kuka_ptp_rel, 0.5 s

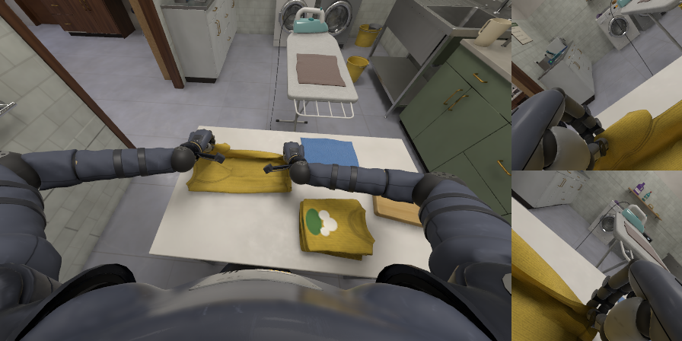R joints 54 39 -92 105 -7 -68 93, 570 -131 43, 38 -3 -92, 93 0 38, 0, tips 15 46 121, 20 58 126, 4 55 124, -12 51 122, -28 53 110. L joints 72 51 -104 113 1 -56 96, 576 179 102, 38 -4 -92, -92 9 -38, 0, tips 17 -45 121, 19 -60 126, 4 -54 124, -13 -51 122, -28 -53 110. Torso joints 733. Base. Head 0 57. Camera 120 0 631, 54 0 -84, 0 -100 0

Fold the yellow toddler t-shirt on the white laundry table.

R: PTP_REL {A1 -1.19, A2 0.23, A3 -1.84, A4 1.27, A5 -6.71, A6 -2.11, A7 3.43}
L: PTP_REL {A1 -4.75, A2 2.61, A3 -0.08, A4 4.49, A5 -10.47, A6 -2.59, A7 3.78}
